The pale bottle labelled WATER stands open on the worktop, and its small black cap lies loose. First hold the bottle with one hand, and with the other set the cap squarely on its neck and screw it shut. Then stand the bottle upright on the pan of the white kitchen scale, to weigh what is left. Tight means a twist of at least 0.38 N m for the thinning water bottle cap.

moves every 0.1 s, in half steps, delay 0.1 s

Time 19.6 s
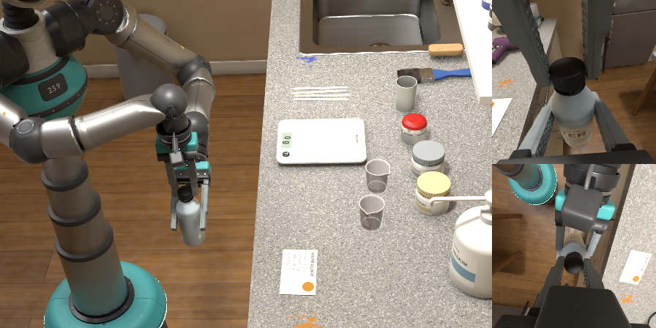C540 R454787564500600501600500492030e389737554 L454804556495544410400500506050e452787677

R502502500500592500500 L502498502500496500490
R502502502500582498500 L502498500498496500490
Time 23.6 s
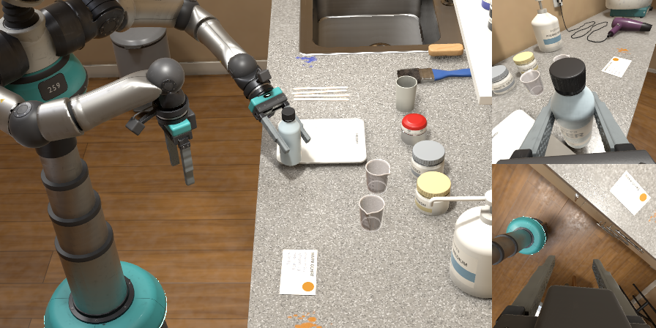C540 R455772564500600500549500413061e390728556 L516801618553544427419500441049e445767715

L579498581500472500500
L577504579500472500500
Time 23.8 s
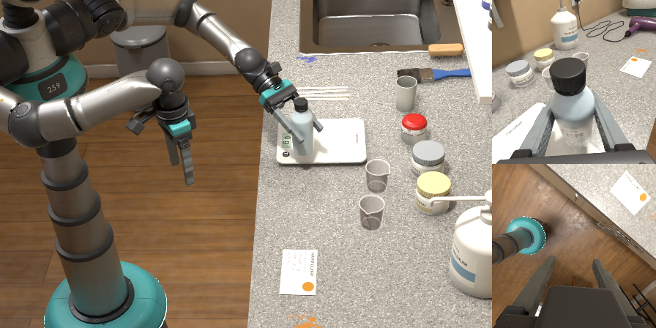C540 R455772564500600500549500413061e390728556 L525800627560544433425500434049e444765717

L567516571500474500500
L555524561500476500500
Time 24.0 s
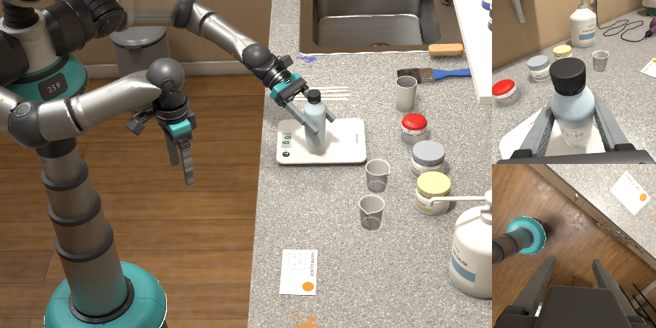C540 R455772564500600500549500413061e390728556 L533801635566544439432500426049e444766717

L539530543500482500500e496524488
L522532524500488500500e498520488
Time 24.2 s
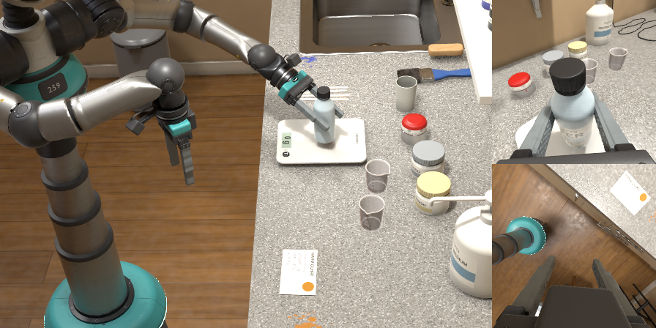C540 R455772564500600500549500413061e390728556 L538804641571544445439500421049e443769715

L510524510
L502514504
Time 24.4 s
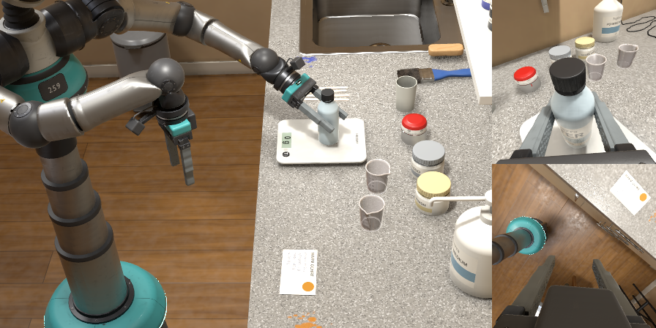C540 R455772564500600500549500413061e390729556 L540808643573544447441500419049e443771714

L498508500
hold
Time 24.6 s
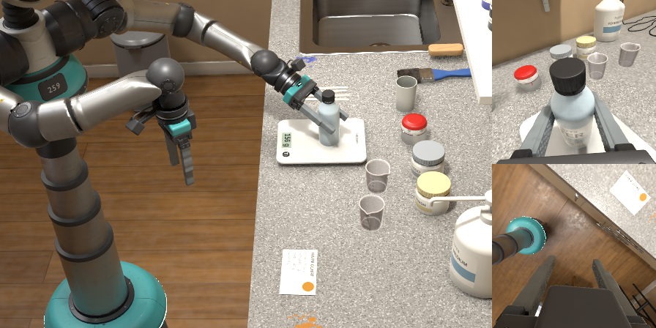C540 R455772564500600500549500413061e390728556 L540808643573543447441500419049e443771714

hold
L500508500500500502521
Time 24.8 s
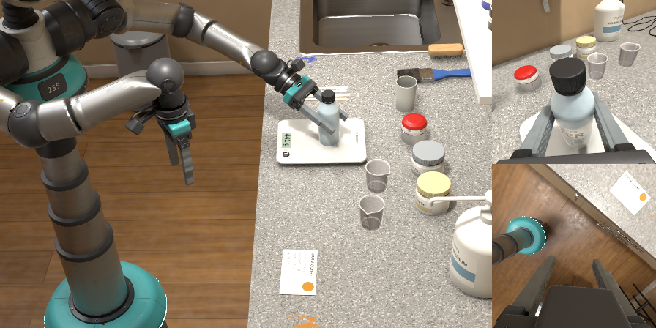C540 R455772564500600500549500413061e390728556 L540808643573543447441500419049e443771714

hold
hold
